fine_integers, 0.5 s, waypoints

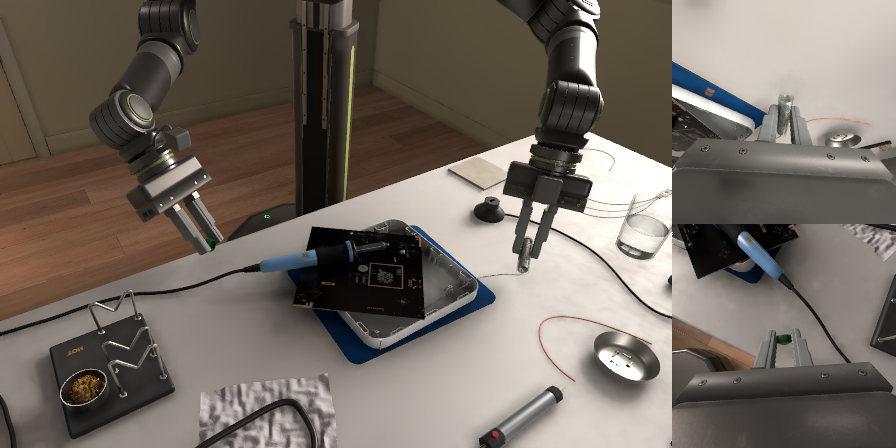R 621 149 785, 7 62 -78, 100 -6 3, 19. L 431 592 793, 38 0 -92, -2 100 0, 15. Camera 1068 539 1253, -74 -30 -60, -40 92 3
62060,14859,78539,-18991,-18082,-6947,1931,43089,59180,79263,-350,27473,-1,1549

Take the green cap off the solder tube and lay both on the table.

61804,14813,75710,-19730,-17263,-6795,1381,42889,60137,75455,-1031,27547,224,1020
